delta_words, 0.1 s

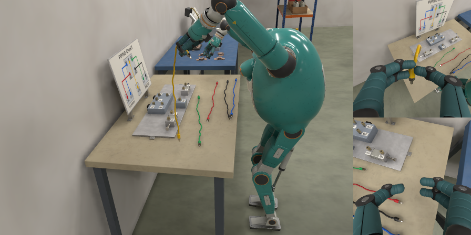R 151 580 1896, -58 81 -7, -13 -1 99, 28, tips 0 -23 130, 12 22 131, -12 22 131. L 5 277 996, -52 71 49, 69 0 73, 1, tips 0 12 130, 12 -2 132, -12 -11 131. Base. Camera 1604, -4 48 88, 100 8 0

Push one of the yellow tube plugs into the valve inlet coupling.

R open 1t500499500i500500500m500501500 L right 0 close 1t500478482i500519484m500521486 B500500500
